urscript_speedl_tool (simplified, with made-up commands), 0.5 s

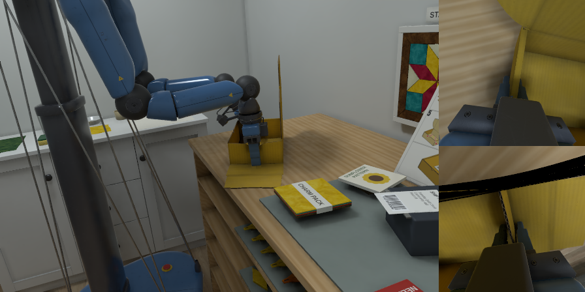R 73 403 976, 5 100 -1, -17 0 -99, 24. L 109 393 1211, 50 86 -9, -17 0 -98, 13. Base. Camera 419, -4 33 94, 99 10 0

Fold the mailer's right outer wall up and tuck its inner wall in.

right: speedl(in_tool([0.005, 0.012, -0.137, -0.01, 0.22, -0.01]), a=5)
right: rq_move(254)
left: speedl(in_tool([0.000, 0.000, 0.000, 0.00, 0.00, 0.00]), a=5)
left: rq_move(243)
set_base([0.000, 0.000, 0.000])
